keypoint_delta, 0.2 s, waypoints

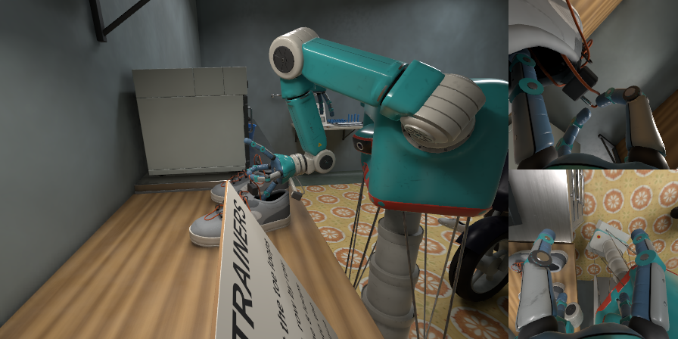R 229 90 982, -1 100 -2, 78 -1 -63, 126, tips 0 -73 123, 73 0 123, 0 73 123, -73 0 123. L -21 215 617, -95 11 -31, 31 -1 -95, 15, tips 0 14 111, 96 0 109, 0 -14 111, -93 0 111. Base. Camera 364, -1 30 95, 100 3 0

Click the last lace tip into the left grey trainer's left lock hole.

R500500500t500500500i500500500m500500500r500500500 L501500501499499504501499495t500500501i500500500m500501500r497500498 B500500500
